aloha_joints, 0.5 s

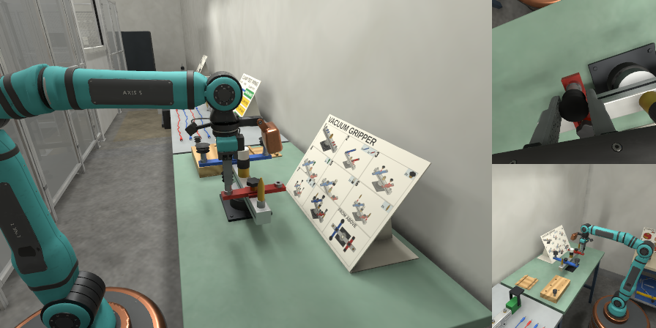R joints 31 -11 105 0 87 -1, 469 -248 171, 0 0 -100, 50 86 0, 32. Camera 89 -813 513, 56 72 -41, 78 -62 -2
[0.547, -0.201, 1.828, 0.002, 1.512, -0.021, 0.29]

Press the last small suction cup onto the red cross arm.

[0.545, -0.199, 1.801, 0.002, 1.539, -0.019, 0.46]
